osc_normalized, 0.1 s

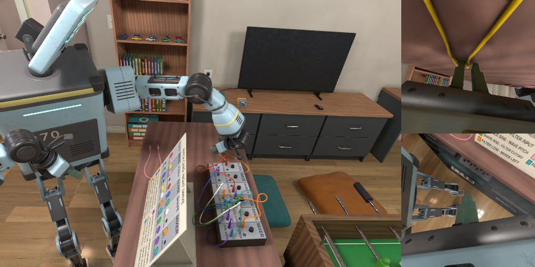R 288 9 185, -16 50 -85, 95 30 0, 0. L 221 648 16, -70 -10 -70, 15 -99 0, 15. Base. Camera 1005 -9 781, -68 48 -55, 54 84 7

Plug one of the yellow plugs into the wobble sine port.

[0.000, 0.000, 0.000, 0.000, 0.000, 0.000, 0.99, -0.004, 0.002, 0.001, 0.000, 0.000, 0.000, 0.73, 0.000, 0.000, 0.000]
